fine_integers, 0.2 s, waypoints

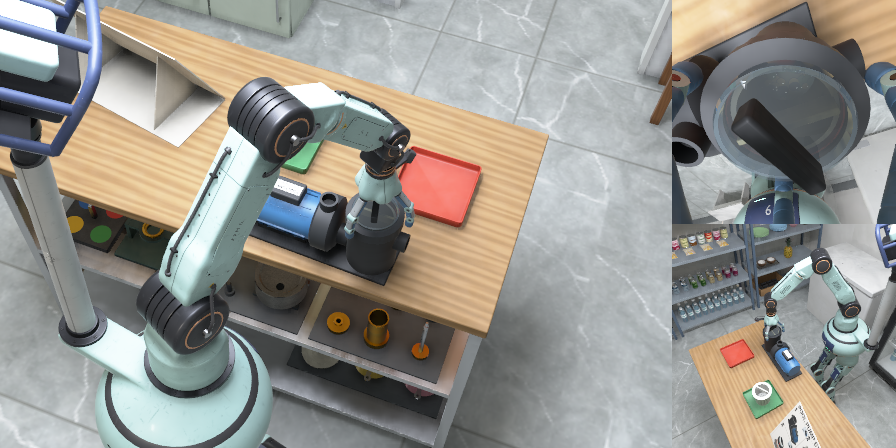R 449 -133 168, -1 1 -100, -71 -70 0, 130, tips 0 -73 147, 63 37 147, -63 36 147. Base. Camera -503 -555 1625, 50 27 -82, 50 -86 2
44890,-13257,16783,-28961,12110,136,13014,0,-7324,14698,6298,3657,14696,-6344,3641,14665,0,0,0

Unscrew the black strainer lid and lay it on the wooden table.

44887,-13253,16787,-28803,12470,146,13071,0,-7371,14707,6279,3651,14698,-6370,3658,14658,0,21,0
